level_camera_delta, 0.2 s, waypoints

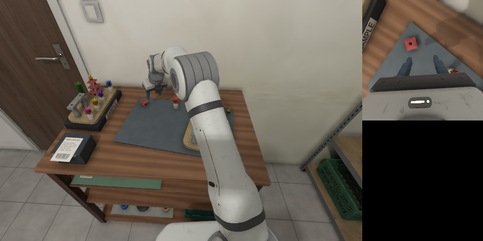R -143 553 744, -21 93 31, 86 2 51, 56. Camera 651, 0 71 71, 100 0 0

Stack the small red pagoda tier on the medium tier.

R456516515504484501500
